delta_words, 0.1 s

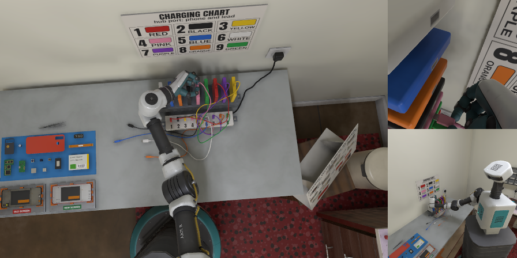R 16 1079 348, 90 43 -6, 7 1 100, 0, tips 18 37 106, 18 58 107, 6 45 63, -10 43 56, -22 42 51. Base. Camera 2091, -1 99 17, 100 1 0

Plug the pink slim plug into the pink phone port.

R down 1 tipaway 0t502514492i503487492m500500500r500500500l500500500 B500500500
